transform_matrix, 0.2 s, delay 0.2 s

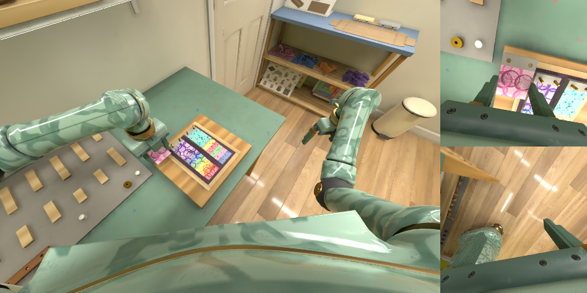R 439 -457 15, 0 0 -100, 0 -100 0, 110. L 402 174 91, 0 1 -100, 71 -70 -1, 57. Base. Camera 144 -7 532, 51 -6 -86, -11 -99 0
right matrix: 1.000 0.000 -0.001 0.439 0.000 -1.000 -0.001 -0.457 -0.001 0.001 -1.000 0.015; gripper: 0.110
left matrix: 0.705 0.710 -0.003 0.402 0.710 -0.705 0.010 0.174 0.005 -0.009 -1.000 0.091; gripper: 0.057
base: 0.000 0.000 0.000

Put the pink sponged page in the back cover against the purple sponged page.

right matrix: 1.000 0.000 0.000 0.439 0.000 -1.000 0.000 -0.457 0.000 0.000 -1.000 0.015
left matrix: 0.705 0.709 0.003 0.429 0.709 -0.705 0.004 0.104 0.005 -0.001 -1.000 0.087; gripper: 0.047
